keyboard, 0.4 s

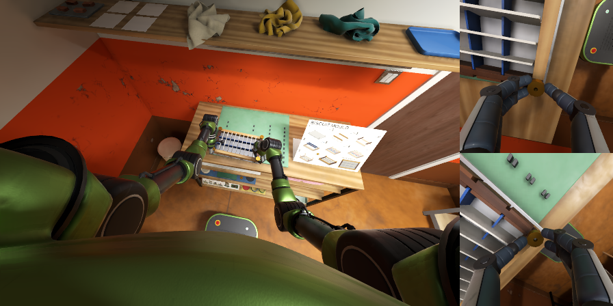R 185 901 428, 6 99 -8, 58 -10 -81, 24, tips 0 -23 145, 12 16 146, -12 20 147. L -112 906 501, 3 100 9, -16 10 -98, 20, tips 0 20 146, 12 -16 147, -12 -19 147. Base. Camera 1789, 0 89 46, 100 0 0

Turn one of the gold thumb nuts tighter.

R> r1 s2 q47 z7 thumb 0 -2 0 index 0 6 0 middle 0 1 0 L> a1 e25 x17 thumb 0 -16 -6 index 0 9 -4 middle 0 11 -3
